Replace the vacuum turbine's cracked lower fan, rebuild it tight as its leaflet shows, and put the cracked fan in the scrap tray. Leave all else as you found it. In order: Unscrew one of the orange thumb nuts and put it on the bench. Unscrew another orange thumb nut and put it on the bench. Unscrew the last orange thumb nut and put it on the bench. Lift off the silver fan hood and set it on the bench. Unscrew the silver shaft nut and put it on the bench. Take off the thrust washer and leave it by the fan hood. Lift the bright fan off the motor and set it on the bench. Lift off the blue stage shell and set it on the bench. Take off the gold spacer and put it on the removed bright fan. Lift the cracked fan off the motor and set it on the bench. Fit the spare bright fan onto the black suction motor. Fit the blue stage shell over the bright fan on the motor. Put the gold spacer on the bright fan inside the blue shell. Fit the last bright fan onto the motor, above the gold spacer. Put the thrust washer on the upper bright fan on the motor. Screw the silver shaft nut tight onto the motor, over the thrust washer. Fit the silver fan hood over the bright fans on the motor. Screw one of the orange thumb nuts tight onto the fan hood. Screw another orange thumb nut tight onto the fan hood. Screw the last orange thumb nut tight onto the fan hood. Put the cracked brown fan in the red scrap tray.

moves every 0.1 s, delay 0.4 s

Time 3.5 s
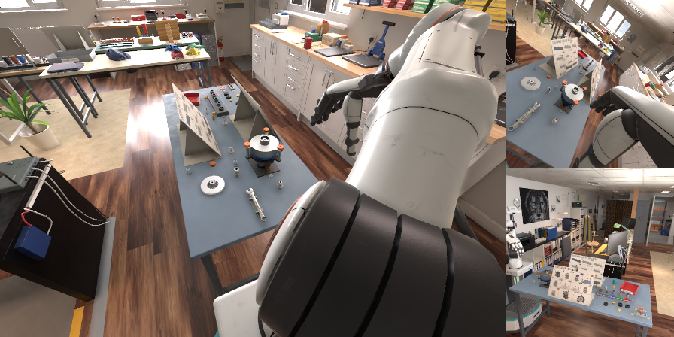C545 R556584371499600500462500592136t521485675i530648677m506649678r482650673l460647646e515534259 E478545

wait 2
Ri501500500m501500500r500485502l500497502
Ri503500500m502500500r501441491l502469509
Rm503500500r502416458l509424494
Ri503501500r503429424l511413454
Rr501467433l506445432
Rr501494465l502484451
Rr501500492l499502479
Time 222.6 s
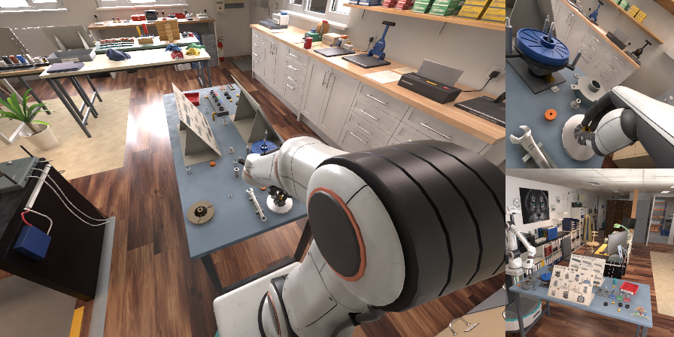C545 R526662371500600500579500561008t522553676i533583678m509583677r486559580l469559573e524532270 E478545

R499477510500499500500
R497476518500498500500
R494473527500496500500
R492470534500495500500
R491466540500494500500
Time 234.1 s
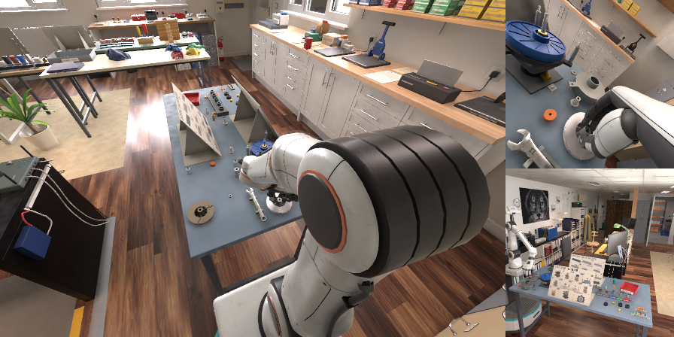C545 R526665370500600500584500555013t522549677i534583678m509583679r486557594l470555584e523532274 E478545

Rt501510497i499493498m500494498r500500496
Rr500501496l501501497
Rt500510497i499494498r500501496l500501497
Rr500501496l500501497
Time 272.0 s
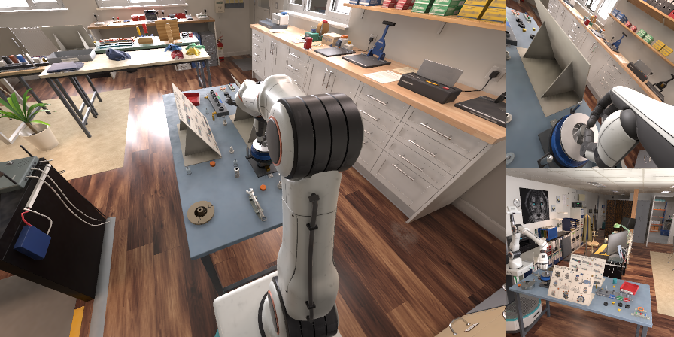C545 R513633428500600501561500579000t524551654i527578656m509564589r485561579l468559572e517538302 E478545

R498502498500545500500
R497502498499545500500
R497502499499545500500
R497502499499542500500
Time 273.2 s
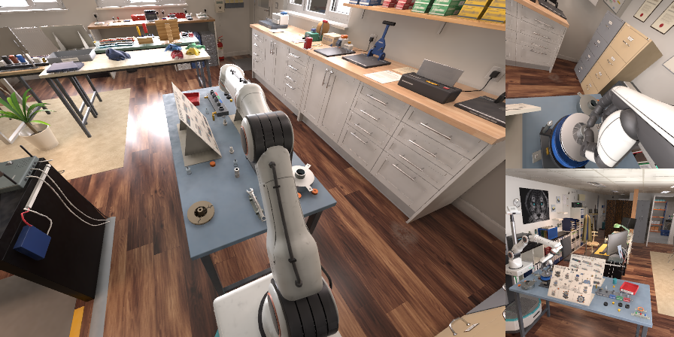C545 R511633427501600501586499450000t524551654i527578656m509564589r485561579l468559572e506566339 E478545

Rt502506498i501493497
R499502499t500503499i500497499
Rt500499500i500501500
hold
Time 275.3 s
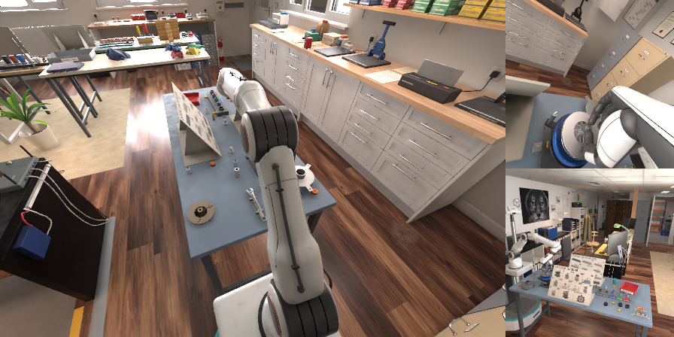C545 R511634427500600499600500494004t524548654i525585657m509562604r486557592l470556584e508552324 E478545

R501498500501455501500
R502498499502461501500
R502498499502467501500
R501498500501471501500
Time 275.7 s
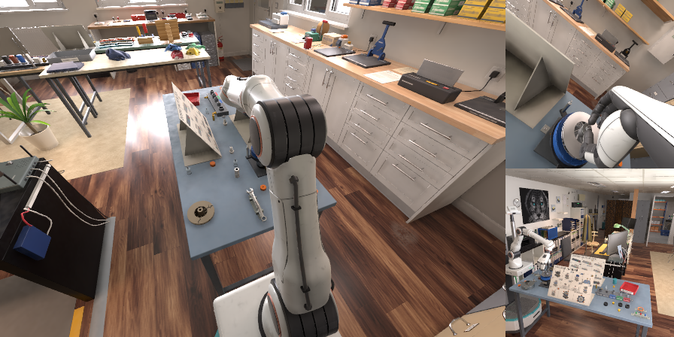C545 R512634427501600499582500557004t524548654i525585657m509562605r486557593l470556585e515540307 E478545

R502498500501473501500
R502498500502477501500
R502498500501479501500
R501498500501480501500
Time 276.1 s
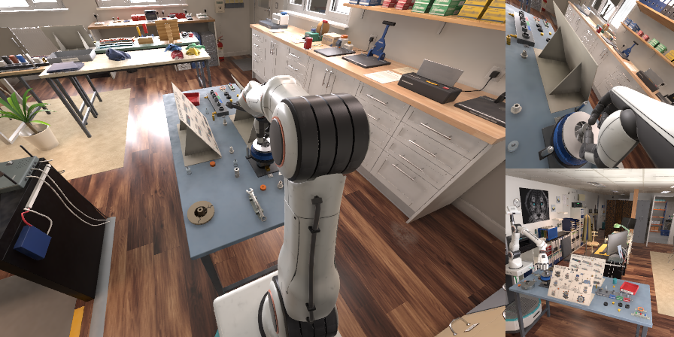C545 R512634428501600499539501592004t524548654i525585657m509562605r486557593l470556585e520537299 E478545

R501499501501480501500
R501499500500481501500
R501499500500480501500
R501499500500479501500
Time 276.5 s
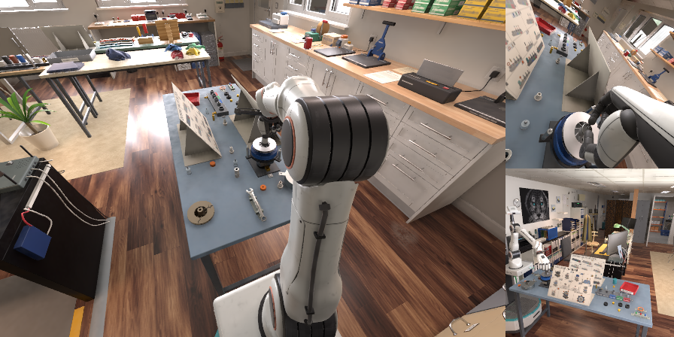C545 R512634428501600500504500600004t524548654i525585657m509562605r486557593l470556585e522536298 E478545

R501499500500479501500
R501499500500479501500
R500500501500476501500
R499500501500472501500
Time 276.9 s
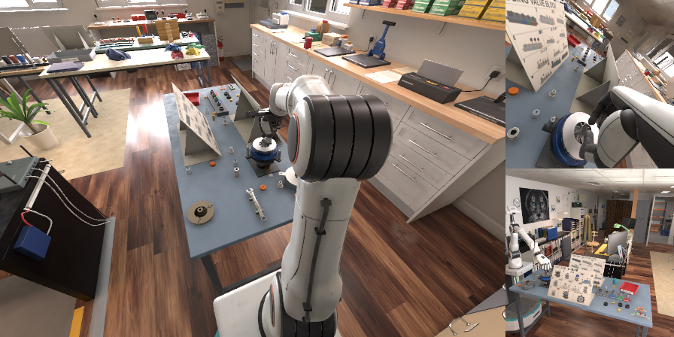C545 R512634429501600500474500597004t524548654i525585657m509562605r486557593l470556585e525537301 E478545

R500500500500470501500
R500499500499467501500
R499500500498461501500
R499500500498458501500
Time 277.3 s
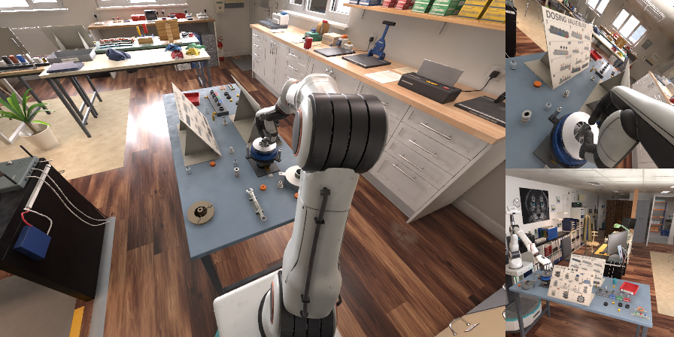C545 R512634429501600500442500581004t524548654i525585657m509562605r486557593l470556585e527540308 E478545

R499500500499458501500
R499500499498459501500
R498501498498463500500
R498501499498468500500
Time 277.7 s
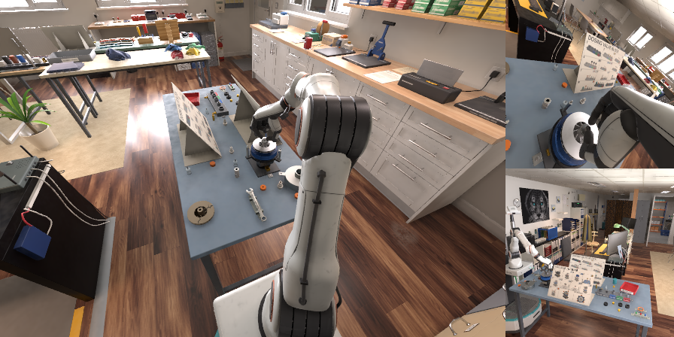C545 R511633429501600501408500539004t524548654i525585657m509562605r486557593l470556585e531549323 E478545

R498499498498470500500
R499500498497475499500
R499500498498486499500
hold
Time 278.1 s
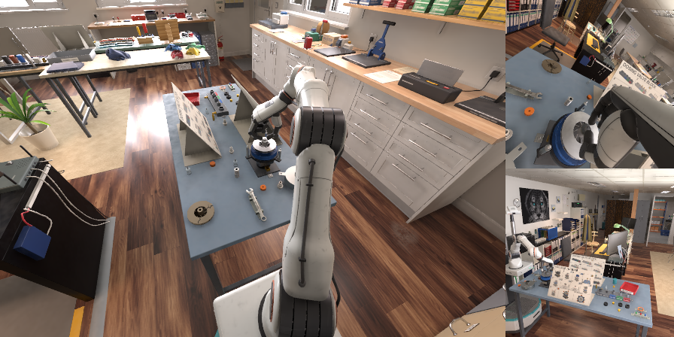C545 R510633429499600502402500481004t524548654i525585657m509562605r486557593l470556585e531564339 E478545

hold
R500500499
hold
R500500499499500500500
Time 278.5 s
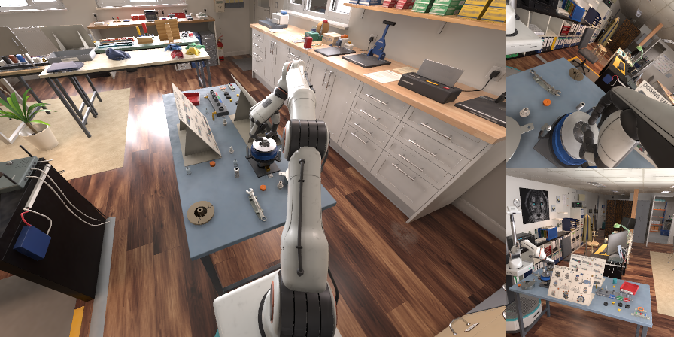C545 R510633429499600501411500454004t524548654i525585657m509562605r486557593l470556585e530573346 E478545

hold
hold
Rt500504501i500495500
hold
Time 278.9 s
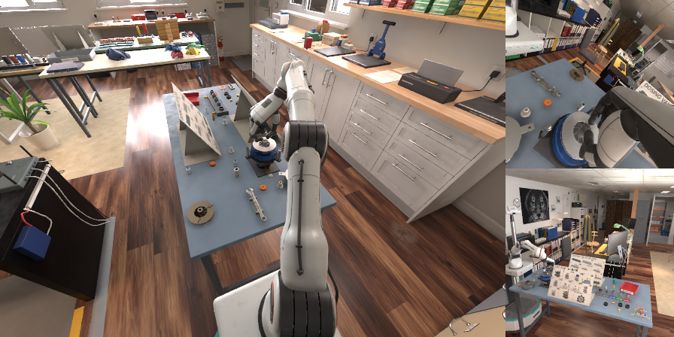C545 R510633429500600500411500454004t524548654i525585657m509562605r486557593l470556585e530574347 E478545

Rt500504501i501495500
Rt500499500i501494500
Rt500500499i500498499
Rt500503497i500496497m500500498r500500498l500500498
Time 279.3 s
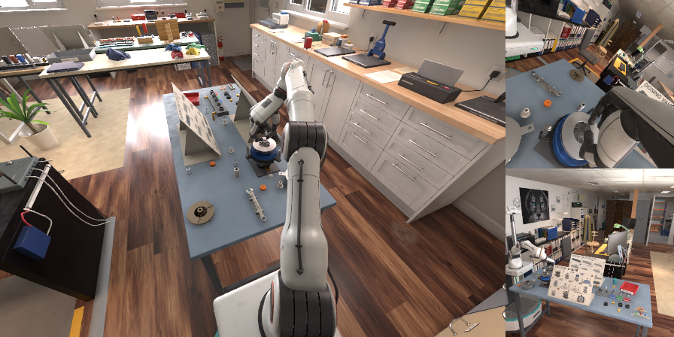C545 R510634429500600499411499454001t524550655i525583657m509562605r486557593l470556585e530575347 E478545

R501499499500505500500m500500496r500500496l500500496
R501499499500517500500t501505498m500499495r500500496
R501499499501526500500m500500496r500501496l501501497
R501499499501530500500m500500496l501501498
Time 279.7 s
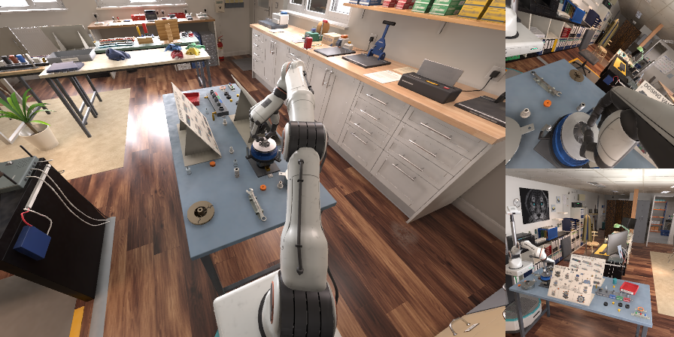C545 R510633429500600499411499454000t524550655i526580657m509562605r486557593l470556585e530575347 E478545

R502499499502535501500m500501497r500501498
R502499499502539501500
R502499498502542500500
R502499498502544500500
